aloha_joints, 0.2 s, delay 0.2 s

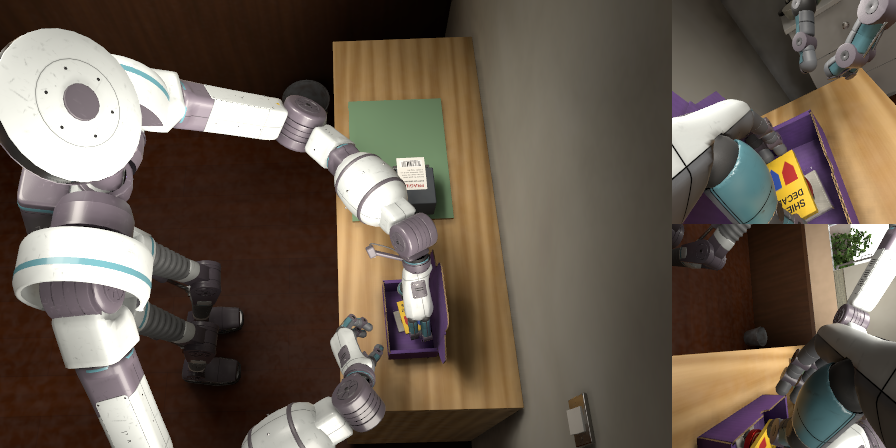R joints 32 49 -12 114 98 -79 -111, 578 -232 942, 52 39 -76, -60 80 0, 31, tips 22 33 153, 30 84 155, 6 84 154. L joints 70 17 -60 88 64 -67 -23, 685 -149 867, 0 0 -100, -21 98 0, 81, tips 22 -8 154, 30 -110 155, 6 -110 154. Torso joints 504. Base. Camera 537 -596 2393, -2 42 -91, 100 -2 -3
[1.214, 0.293, -1.050, 1.535, 1.120, -1.167, -0.393, 0.68, 0.022, -0.008, 0.154, 0.030, -0.110, 0.155, 0.006, -0.110, 0.154, 0.557, 0.852, -0.203, 1.989, 1.705, -1.376, -1.943, 0.26, 0.022, 0.033, 0.153, 0.030, 0.084, 0.155, 0.006, 0.084, 0.154, 0.504, 0.000, 0.000, 0.000]

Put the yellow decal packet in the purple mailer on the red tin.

[1.200, 0.290, -1.055, 1.521, 1.112, -1.148, -0.407, 0.56, 0.022, -0.012, 0.154, 0.030, -0.109, 0.155, 0.006, -0.109, 0.154, 0.557, 0.852, -0.204, 1.988, 1.705, -1.376, -1.944, 0.25, 0.022, 0.032, 0.153, 0.030, 0.084, 0.155, 0.005, 0.084, 0.155, 0.504, 0.000, 0.000, 0.000]
